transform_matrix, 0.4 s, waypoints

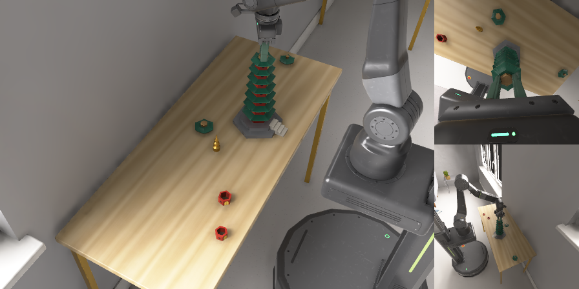R 470 -116 993, -1 0 -100, 48 -88 0, 25. Base. Camera 59 966 1852, 31 -60 -74, -89 -47 0
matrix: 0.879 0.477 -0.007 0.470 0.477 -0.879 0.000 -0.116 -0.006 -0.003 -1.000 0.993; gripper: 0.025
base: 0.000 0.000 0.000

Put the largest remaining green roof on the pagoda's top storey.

matrix: 0.884 0.468 -0.005 0.470 0.468 -0.884 0.005 -0.116 -0.002 -0.007 -1.000 0.992; gripper: 0.040
